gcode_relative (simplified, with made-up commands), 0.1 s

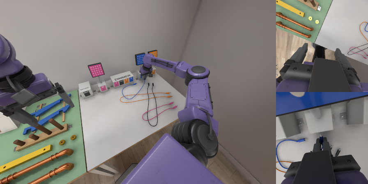R 575 -550 871, 25 -6 -97, -24 -97 0, 11. L 422 41 1117, 0 0 -100, 0 -100 0, 94. Base. Head -42 46. Camera 110 -55 1381, 52 -47 -71, -67 -74 0

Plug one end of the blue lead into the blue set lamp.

T1 G91 G1 X0.8 Y-1.5 Z-0.1 A0.0 B0.0 C0.0 S0.4
